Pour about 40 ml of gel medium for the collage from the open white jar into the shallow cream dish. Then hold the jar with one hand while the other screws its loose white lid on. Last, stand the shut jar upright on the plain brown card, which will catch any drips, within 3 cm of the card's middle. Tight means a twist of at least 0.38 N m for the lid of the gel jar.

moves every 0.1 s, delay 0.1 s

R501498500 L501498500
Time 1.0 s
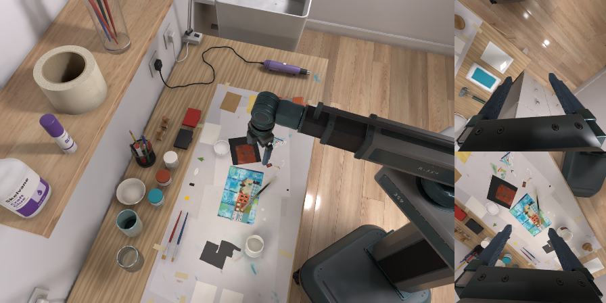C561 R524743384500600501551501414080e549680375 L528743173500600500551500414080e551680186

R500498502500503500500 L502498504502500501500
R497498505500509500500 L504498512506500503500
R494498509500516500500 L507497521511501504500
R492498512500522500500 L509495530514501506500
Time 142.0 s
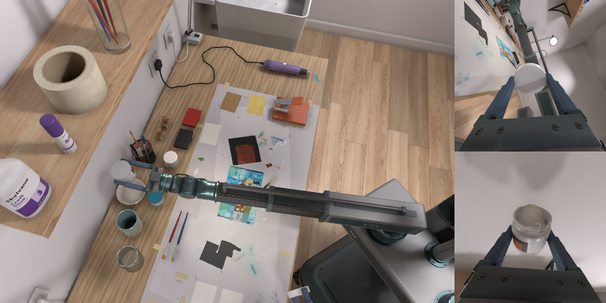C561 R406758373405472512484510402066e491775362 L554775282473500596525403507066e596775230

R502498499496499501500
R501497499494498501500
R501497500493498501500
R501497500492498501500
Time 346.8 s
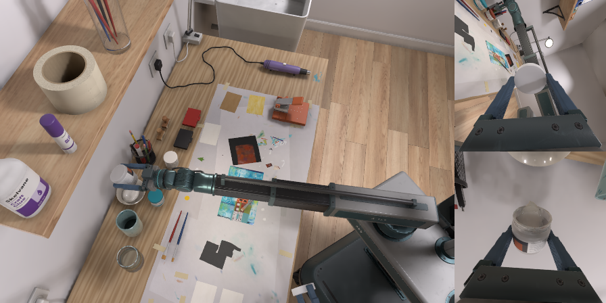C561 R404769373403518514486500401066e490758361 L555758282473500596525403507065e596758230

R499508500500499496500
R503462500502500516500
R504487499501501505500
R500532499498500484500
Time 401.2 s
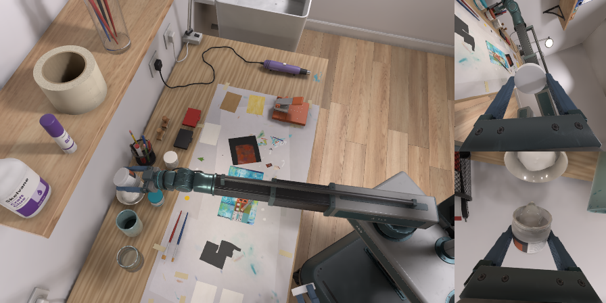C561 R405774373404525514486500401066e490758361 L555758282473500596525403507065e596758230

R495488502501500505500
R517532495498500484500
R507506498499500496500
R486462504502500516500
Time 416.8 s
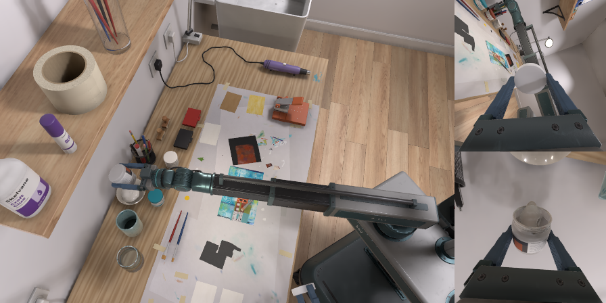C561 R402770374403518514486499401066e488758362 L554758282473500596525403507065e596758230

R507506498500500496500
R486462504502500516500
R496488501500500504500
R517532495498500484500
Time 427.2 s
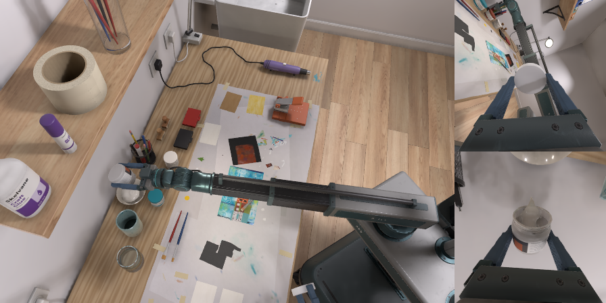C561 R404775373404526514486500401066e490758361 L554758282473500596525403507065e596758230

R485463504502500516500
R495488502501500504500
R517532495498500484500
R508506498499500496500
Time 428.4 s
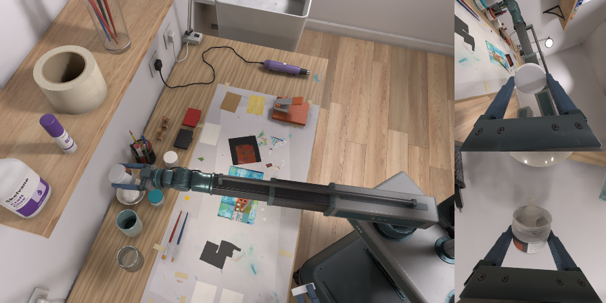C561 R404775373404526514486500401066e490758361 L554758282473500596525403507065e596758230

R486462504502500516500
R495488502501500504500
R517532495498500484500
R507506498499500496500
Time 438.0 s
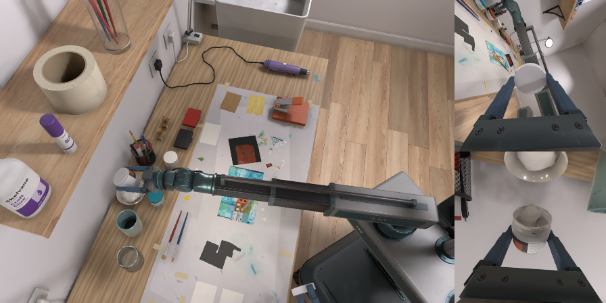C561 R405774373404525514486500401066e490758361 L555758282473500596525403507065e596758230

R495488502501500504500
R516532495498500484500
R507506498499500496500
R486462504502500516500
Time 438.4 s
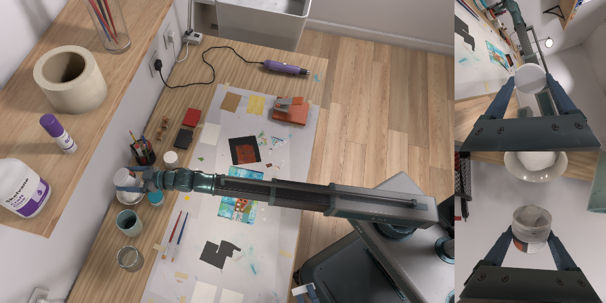C561 R405774373404525514486500401066e490758361 L555758282473500596525403507065e596758230

R495488502501500504500
R516532495498500484500
R507506498499500496500
R486462504502500516500
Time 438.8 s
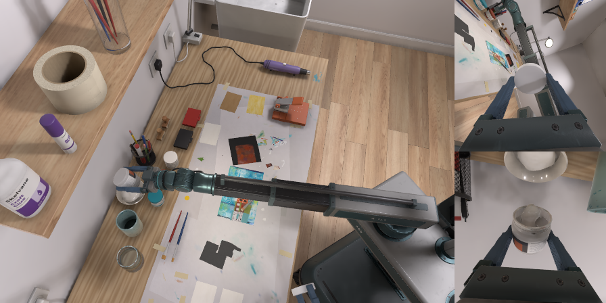C561 R404774373404525514486500401066e490758361 L555758282473500596525403507065e596758230

R495488502501500505500
R517532495498500484500
R507506498499500496500
R485460505502500517500
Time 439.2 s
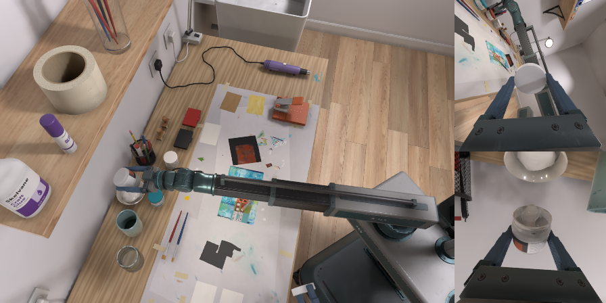C561 R405774373404525514486500401066e490758361 L555758282473500596525403507065e596758230

R488476504502500510500
R506516498499500491500
R512525496498500487500
hold
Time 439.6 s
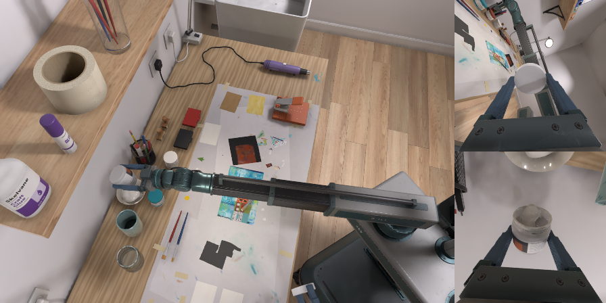C561 R403774373404525514486500401066e489758361 L554758282473500596525403507065e596758230

hold
R501498500
hold
hold
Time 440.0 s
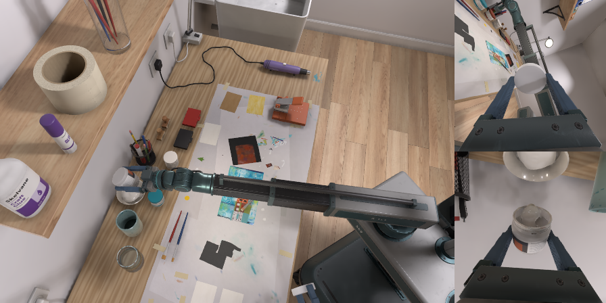C561 R403775373404526514486500401066e489758361 L554758282473500596525403507065e596758230

hold
hold
R492474502502500511500
R488460504503500518500
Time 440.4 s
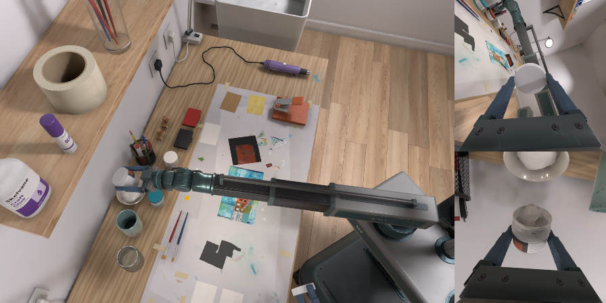C561 R402772374403521514486500401066e488758361 L554758282473500596525403507065e596758230

R504498499500500500500
R522538494497500481500
R508509497499500495500
R486463504502500516500
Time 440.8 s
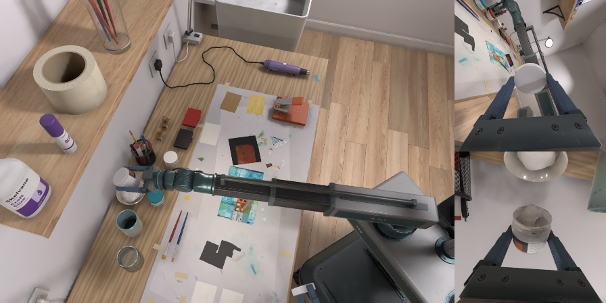C561 R405774373404525514486500401066e490758361 L555758282473500596525403507065e596758230

R495488502501500504500
R517532496498500484500
R508506498499500496500
R486462504502500516500
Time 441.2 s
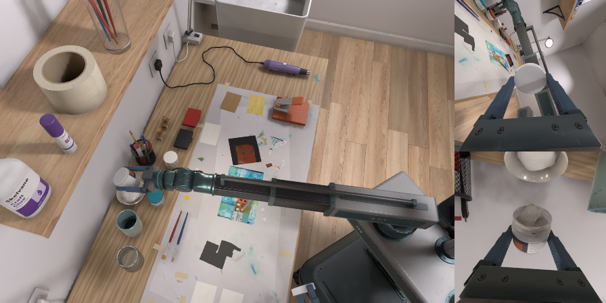C561 R405774373404525514486500401066e490758361 L555758282473500596525403507065e596758230

R495488502501500504500
R516532495498500484500
R507506497499500496500
R486462504502500516500
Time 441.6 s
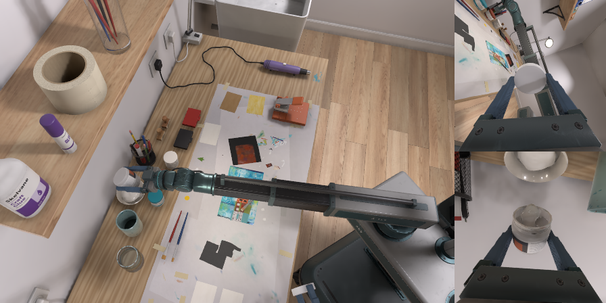C561 R404774373404525514486500401066e490758361 L555758282473500596525403507065e596758230

R495488502501500504500
R517532496498500484500
R507506498499500496500
R486462504502500516500
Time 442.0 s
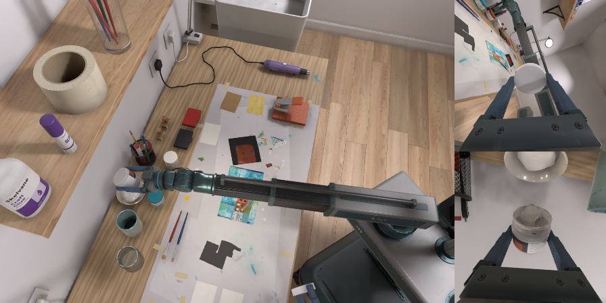C561 R405774373404525514486500401066e490758361 L555758282473500596525403507065e596758230

R495488502501500504500
R517532495498500484500
R507506498499500496500
R486462504502500516500
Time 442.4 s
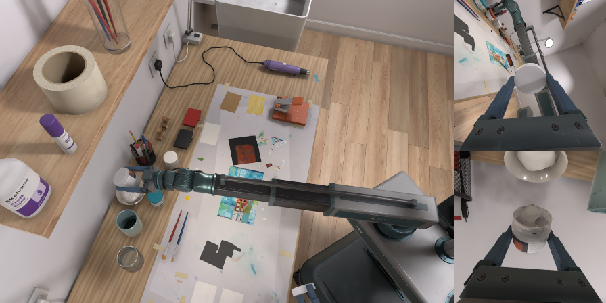C561 R405774373404525514486500401066e490758361 L555758282473500596525403507065e596758230

R495488502501500504500
R517532495498500484500
R507506498499500496500
R486462504502500516500
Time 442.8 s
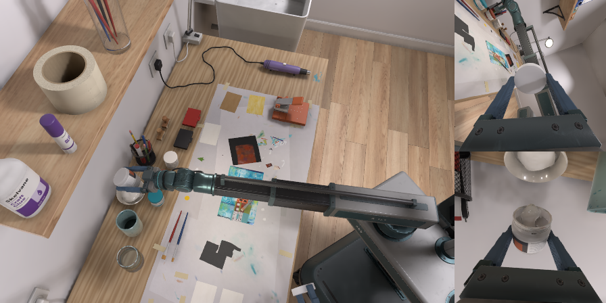C561 R405774373404525514486500401066e490758361 L555758282473500596525403507065e596758230

R495488502501500504500
R517532495498499484500
R507506498499500496500
R486462504502500516500
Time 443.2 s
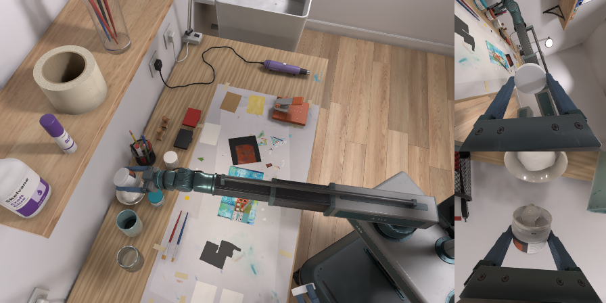C561 R405774373404525513486500401066e490758361 L555758282473500596525403507065e596758230

R495488501501500505500
R517532496498500484500
R507506498500500496500
R485462504502500516500
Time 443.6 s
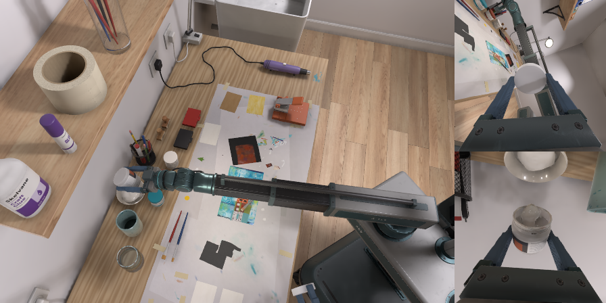C561 R405774373404525514486500401066e490758361 L555758282473500596525403507065e596758230

R495488502500500505500
R517532496498500484500
R508506498500500496500
R486462504502500516500
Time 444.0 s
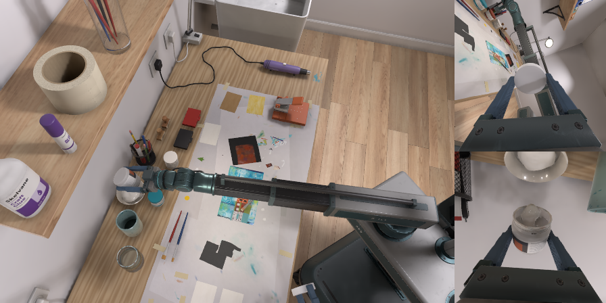C561 R405774373404525514486500401066e490758361 L555758282473500596525403507065e596758230

R495488501500500504500
R516532495498500484500
R507506498500500496500
R486462505502500516500
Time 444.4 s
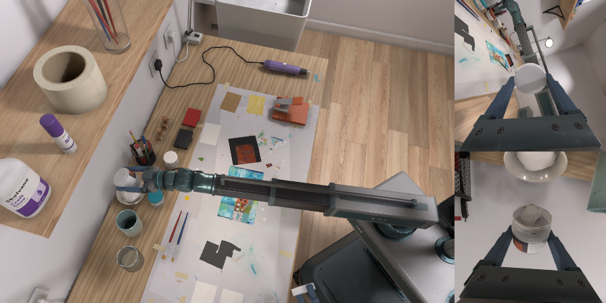C561 R405774373404525514486500401066e490758361 L555758282473500596525403507065e596758230

R495488502500500504500
R516532495498500484500
R507506498500500496500
R486462504502500516500
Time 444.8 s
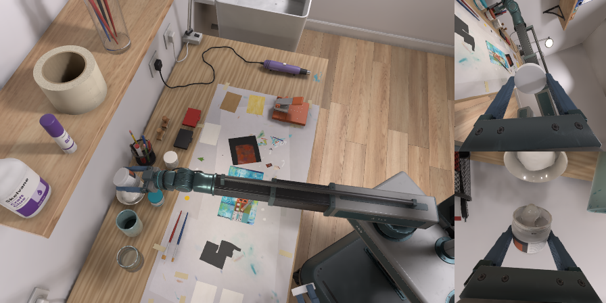C561 R404774373404525514486500401066e490758361 L555758282473500596525403507065e596758230

R495488502500500504500
R517532495498500484500
R507506498500500496500
R486462504502500516500
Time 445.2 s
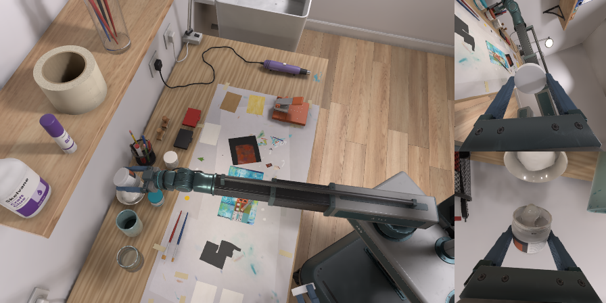C561 R405774373404525514486500401066e490758361 L555758282473500596525403507065e596758230

R495488502500500505500
R517532496498500484500
R507506498500500496500
R486462504502500516500
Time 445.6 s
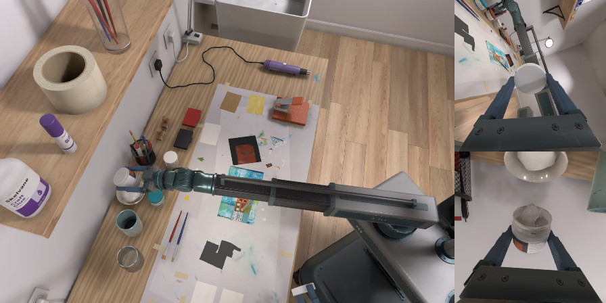C561 R405774373404525514486500401066e490758361 L555758282473500596525403507065e596758230

R495488501500500504500
R517532495498500484500
R507506498500500496500
R484460505503500517500
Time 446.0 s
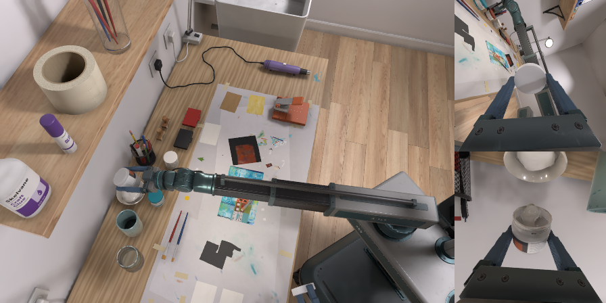C561 R405774373404525514486500401066e490758361 L555758282473500596525403507065e596758230

R488476504501500510500
R506517498498500491500
R512525497498500487500
R506511498
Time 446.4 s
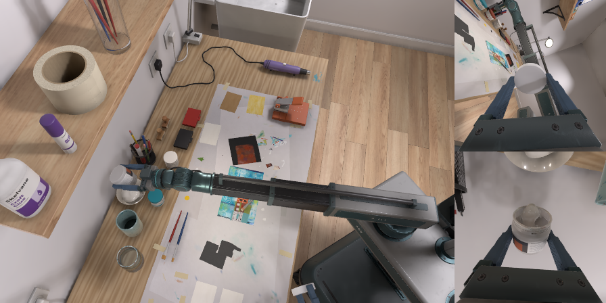C561 R403774373404525514486500401066e489758361 L554758282473500596525403507065e596758230

hold
hold
hold
hold
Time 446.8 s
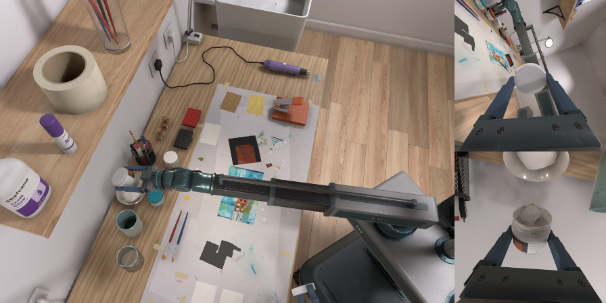C561 R403775373404526513486500401066e489758361 L554758282473500596525403507065e596758230

hold
R493474503502500511500
R489459504503500518500
R505498499500500500500
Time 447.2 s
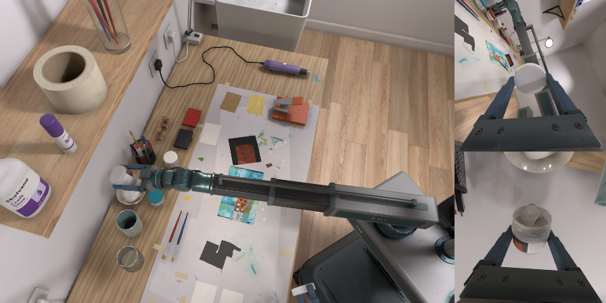C561 R401768374402514514486500401066e487758362 L554758282473500596525403507065e596758230

R522539494497500481500
R508509498499500495500
R486463504502500516500
R495488501501500504500
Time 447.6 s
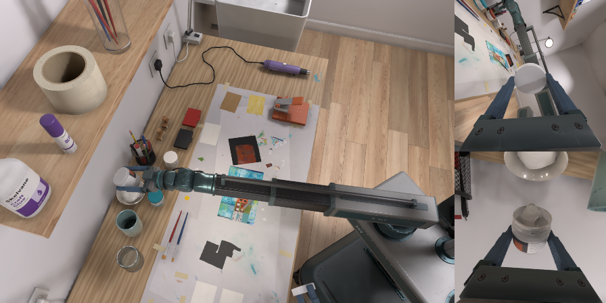C561 R402769374402517514486500401066e488758362 L554758282473500596525403507065e596758230

R517532495498500484500
R507506498499500496500
R486462505502500516500
R495488502501500504500
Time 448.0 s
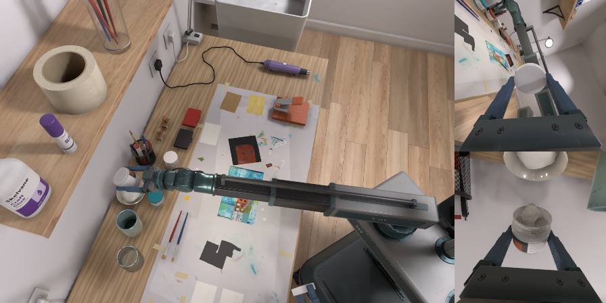C561 R402769374402517514486500401066e488758362 L555758282473500596525403507065e596758230

R517532495498500484500
R507506498499500496500
R486462504502500516500
R495488502501500504500
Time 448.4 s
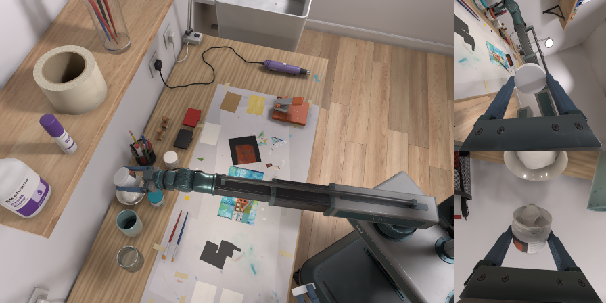C561 R402769374402517514486500401066e488758362 L555758282473500596525403507065e596758230

R517532495498500484500
R507506498499500496500
R486462504502500516500
R495488502501500504500
